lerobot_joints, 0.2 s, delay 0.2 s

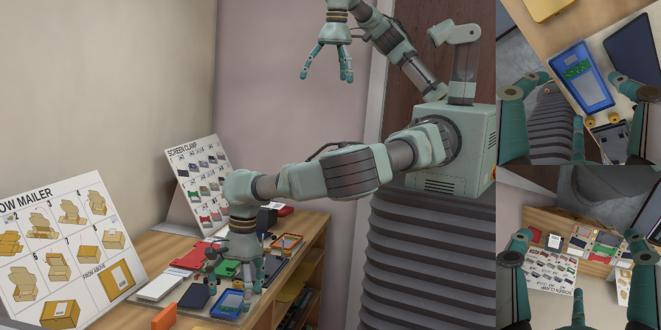R joints 132 9 -82 78 -106 143 113, 382 2 512, 0 0 -100, 0 100 0, 142, tips 0 -82 147, 71 41 147, -71 41 147. L joints 68 89 -87 109 -122 85 14, 334 519 43, 0 1 -100, 95 30 0, 100, tips 0 58 147, 50 -29 147, -50 -29 147. Torso joints 411. Base. Camera -282 1517 577, 51 -84 -20, -85 -53 6
{"right_j1.pos": 132.2, "right_j2.pos": 9.3, "right_j3.pos": -81.5, "right_j4.pos": 77.8, "right_j5.pos": -106.3, "right_j6.pos": 143.2, "right_j7.pos": 113.1, "right_grip.pos": 100, "right_thumb_x.pos": 0.0, "right_thumb_y.pos": -81.8, "right_thumb_z.pos": 146.7, "right_index_x.pos": 70.7, "right_index_y.pos": 40.8, "right_index_z.pos": 146.7, "right_middle_x.pos": -70.7, "right_middle_y.pos": 40.8, "right_middle_z.pos": 146.7, "left_j1.pos": 67.5, "left_j2.pos": 88.9, "left_j3.pos": -87.2, "left_j4.pos": 108.7, "left_j5.pos": -122.0, "left_j6.pos": 85.1, "left_j7.pos": 14.0, "left_grip.pos": 70, "left_thumb_x.pos": 0.0, "left_thumb_y.pos": 58.3, "left_thumb_z.pos": 146.6, "left_index_x.pos": 49.9, "left_index_y.pos": -28.7, "left_index_z.pos": 146.9, "left_middle_x.pos": -49.9, "left_middle_y.pos": -28.7, "left_middle_z.pos": 146.9, "t1.pos": 411.4, "forward.pos": 0.0, "left.pos": 0.0, "turn_left.pos": 0.0}

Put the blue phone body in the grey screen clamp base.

{"right_j1.pos": 132.2, "right_j2.pos": 9.3, "right_j3.pos": -81.5, "right_j4.pos": 77.8, "right_j5.pos": -106.3, "right_j6.pos": 143.2, "right_j7.pos": 113.1, "right_grip.pos": 100, "right_thumb_x.pos": 0.0, "right_thumb_y.pos": -81.8, "right_thumb_z.pos": 146.7, "right_index_x.pos": 70.7, "right_index_y.pos": 40.8, "right_index_z.pos": 146.8, "right_middle_x.pos": -70.7, "right_middle_y.pos": 40.8, "right_middle_z.pos": 146.8, "left_j1.pos": 65.7, "left_j2.pos": 88.1, "left_j3.pos": -88.2, "left_j4.pos": 107.7, "left_j5.pos": -121.4, "left_j6.pos": 81.0, "left_j7.pos": 15.5, "left_grip.pos": 66, "left_thumb_x.pos": 0.0, "left_thumb_y.pos": 52.3, "left_thumb_z.pos": 146.6, "left_index_x.pos": 47.0, "left_index_y.pos": -26.7, "left_index_z.pos": 146.9, "left_middle_x.pos": -47.0, "left_middle_y.pos": -26.7, "left_middle_z.pos": 146.9, "t1.pos": 411.4, "forward.pos": 0.1, "left.pos": 0.1, "turn_left.pos": 0.0}
